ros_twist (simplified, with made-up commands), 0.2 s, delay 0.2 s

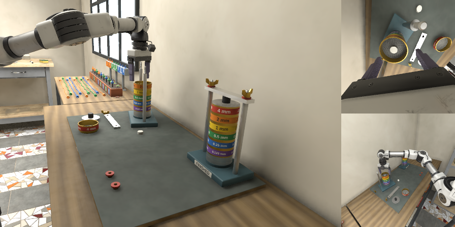R 792 176 1082, 1 0 -100, -71 -70 -1, 92. Base. Camera 698 -916 1264, 21 93 -30, 98 -20 5

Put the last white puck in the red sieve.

twist: {linear: {x: -0.195, y: -0.079, z: -0.055}, angular: {x: 0.00, y: -0.03, z: 0.00}}
gripper: {position: 0.066}
cmd_vel: {linear: {x: 0.000, y: 0.000}, angular: {z: 0.00}}
